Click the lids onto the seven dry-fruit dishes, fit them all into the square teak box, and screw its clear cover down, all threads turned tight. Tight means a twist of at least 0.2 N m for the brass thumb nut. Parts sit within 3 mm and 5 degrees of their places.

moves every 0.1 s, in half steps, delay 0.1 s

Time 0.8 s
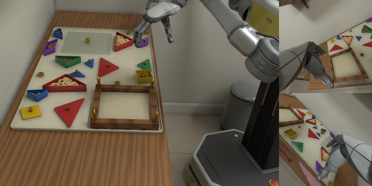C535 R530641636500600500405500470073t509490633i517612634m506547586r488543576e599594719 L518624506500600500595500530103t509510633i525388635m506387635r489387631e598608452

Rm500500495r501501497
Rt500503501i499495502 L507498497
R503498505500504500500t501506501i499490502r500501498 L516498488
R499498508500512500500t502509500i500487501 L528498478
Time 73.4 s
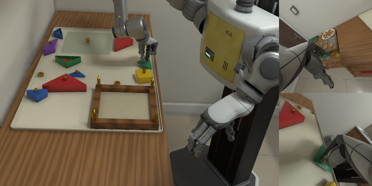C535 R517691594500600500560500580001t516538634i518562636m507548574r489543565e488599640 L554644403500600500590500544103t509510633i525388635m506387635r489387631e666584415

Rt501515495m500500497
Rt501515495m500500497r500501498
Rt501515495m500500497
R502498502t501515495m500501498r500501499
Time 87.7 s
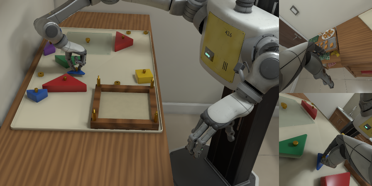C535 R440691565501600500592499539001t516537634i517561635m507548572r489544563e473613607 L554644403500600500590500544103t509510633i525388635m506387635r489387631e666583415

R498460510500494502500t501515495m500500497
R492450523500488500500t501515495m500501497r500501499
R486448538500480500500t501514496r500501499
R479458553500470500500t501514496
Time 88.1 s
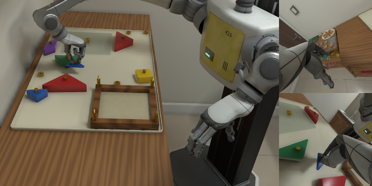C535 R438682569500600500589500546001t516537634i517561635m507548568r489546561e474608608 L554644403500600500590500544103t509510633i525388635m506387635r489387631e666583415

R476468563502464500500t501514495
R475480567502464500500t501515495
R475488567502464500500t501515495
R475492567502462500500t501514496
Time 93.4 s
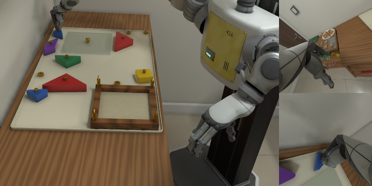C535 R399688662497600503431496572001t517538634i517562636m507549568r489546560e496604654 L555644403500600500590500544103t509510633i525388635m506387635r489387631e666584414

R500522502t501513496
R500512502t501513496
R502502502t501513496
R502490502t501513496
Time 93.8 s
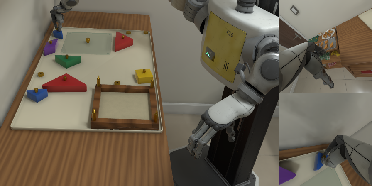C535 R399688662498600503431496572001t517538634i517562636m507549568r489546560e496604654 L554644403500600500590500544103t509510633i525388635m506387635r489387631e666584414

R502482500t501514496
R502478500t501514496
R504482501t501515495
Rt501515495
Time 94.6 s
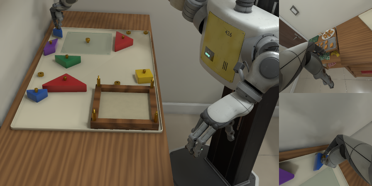C535 R399685662498600503431496572001t516537634i517562636m507549567r489546560e498602655 L554644404500600500590500544103t509510633i525388635m506387635r489387631e666584415

Rt501515495
Rt501515495
R504484499t502515495
R507466495500498500500t502515495
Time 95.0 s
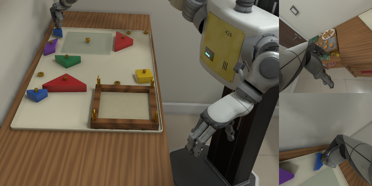C535 R399685662498600503431496572001t516537634i517562636m507549567r489546560e498602655 L554644404500600500590500544103t509510633i525388635m506387635r489387631e666584415

R517454481500494500500t502515495
R532452463500490500500t502515495
R543458448500486500500t502515495
R550468441500484498500t502514495
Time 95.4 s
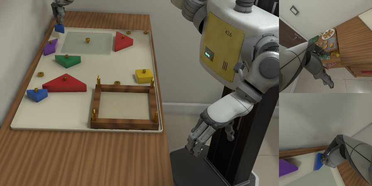C535 R403676657497600503427496568001t516537634i517562636m507549567r489546560e503598658 L554644404500600500590500544103t509510633i525388635m506387635r489387631e666584415

R555478434500482498500t502515495
R560484429498480498500t502514495
R563488423498480498500t502515495
R568492420498480498500
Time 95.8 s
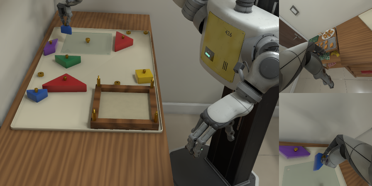C535 R415672642497600503418496557001t516537634i517562636m507549567r489546560e511595664 L554644404500600500590500544103t509510633i525388635m506387635r489387631e666584415

R568494418500478500500
R570496416500476500500t502514495
R571498414498476498500
R571500414498476498500
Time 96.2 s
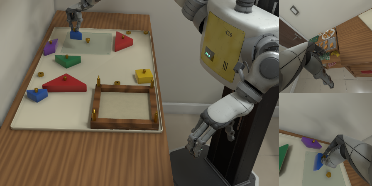C535 R430671624496600503410495543001t516537634i517562636m507549567r489546560e516594668 L554644403500600500590500544103t509510633i525388635m506387635r489387631e666584415

R571500414498478498500e497490493
R571500414498478498500
R571498414500476498500
R573500415500476498500
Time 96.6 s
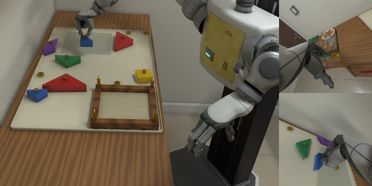C535 R445671606496600502404496527001t516537634i517562636m507549567r489546560e517593668 L554644403500600500590500544103t509510633i525388635m506387635r489387631e666584414

R573498415498476498500
R570500416498476498500
R570500416500476498500e462480461
R570498416500478498500e455478450
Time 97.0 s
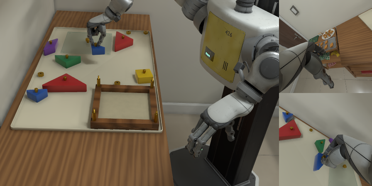C535 R460671587496600501400496509001t516537634i517562636m507549567r489546560e512591664 L554644403500600500590500544103t509510633i525388635m506387635r489387631e666584414

R570498416498478498500e454478444
R570500416498476498500
R570498416500476500500
R570498416500478500500
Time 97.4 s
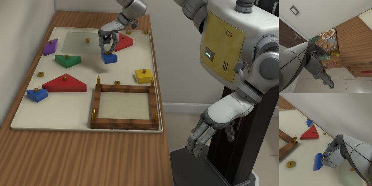C535 R475671568496600501400496491001t516537634i517562636m507549567r489546560e502586652 L554644403500600500590500544103t509510633i525388635m506387635r489387631e666584415

R568500418500478498500e447476404
R566500420500478498500e452478397
R565500424498478500500e458484396
R563502427498478500500e465488395
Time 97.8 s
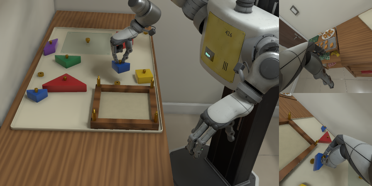C535 R490671550496600501403496475001t516537634i517562636m507549567r489546560e490581631 L554644403500600500590500544103t509510633i525388635m506387635r489387631e666584415

R558504432500480500500e471492394
R555506436500482500500e476496397
R550508441498484498500e485502406
R545510447498486498500
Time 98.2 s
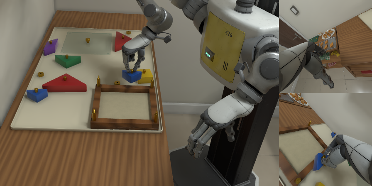C535 R502672535495600501408496461001t516537634i517562636m507549567r489546560e483579607 L554644403500600500590500544103t509510633i525388635m506387635r489387631e666584415

R532516465500488500500
R519520483
R509512495498498500500
R504504501
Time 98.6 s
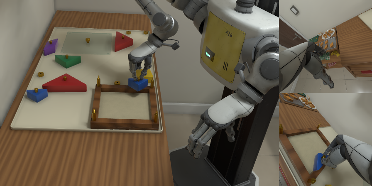C535 R508676527496600500411496455001t516537634i517562636m507549567r489546560e481581591 L554644403500600500590500544103t509510633i525388635m506387635r489387631e666584415

hold
hold
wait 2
R499498504
R497498506
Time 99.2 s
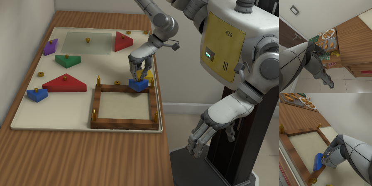C535 R508676527496600500411496455001t516537634i517562636m507549567r489546560e481582591 L554644403500600500590500544103t509510633i525388635m506387635r489387631e666584415

hold
hold
hold
R502510502500498500500
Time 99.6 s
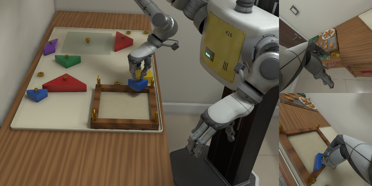C535 R508676528496600500411496455001t516537634i517562636m507549567r489546560e481582592 L554644403500600500590500544103t509510633i525388635m506387635r489387631e666584415

R500520502
R500524502
R501522504
R501512504
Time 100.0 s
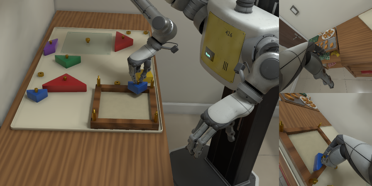C535 R508680528496600500411496454001t516537634i517562636m507549567r489546560e480585590 L554644403500600500590500544103t509510633i525388635m506387635r489387631e666584415

hold
hold
R502508502500500502500
R502518502
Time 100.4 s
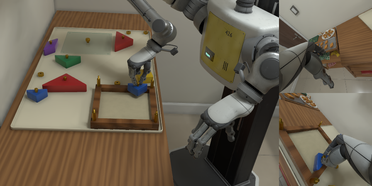C535 R508682528496600500411496454001t516537634i517562636m507549567r489546560e479586589 L554644403500600500590500544103t509510633i525388635m506387635r489387631e666584415

R504520503500500502500
R502516502497500504500t502511497i502489497
Rt501504499i501496499
Rt500499500i500501500
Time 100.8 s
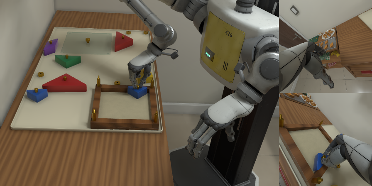C535 R508686528494600499411494454001t516537634i517561636m507549567r489546560e478590586 L554644403500600500590500544103t509510633i525388635m506387635r489387631e666584415

R502502502
R500500502t500499500i500501500
R500498502t500499500
R502496502t499497500i499503500
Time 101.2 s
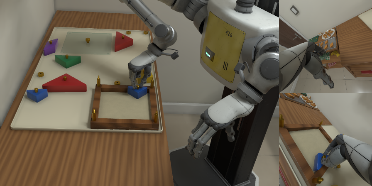C535 R508686528494600499411494454004t516536634i517563636m507549567r489546560e478590586 L554644403500600500590500544103t509510633i525388635m506387635r489387631e666584415

Rt499493500i499509499m500499503r500499503
Rt498490500i499510499m500499505r500498506
Rt499493500m500499509r500497507
Rt500498500r500498507
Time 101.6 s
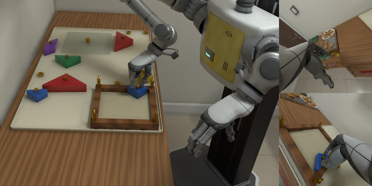C535 R508685528494600499411494454013t515529634i517571635m507548570r489545563e478590586 L554644403500600500590500544103t509510633i525388635m506387635r489387631e666584415

R499496504r500500505
R499480504m500500502
R501464504500502500500m500500502r500500502e514464512
R505458507500506500500m500500502
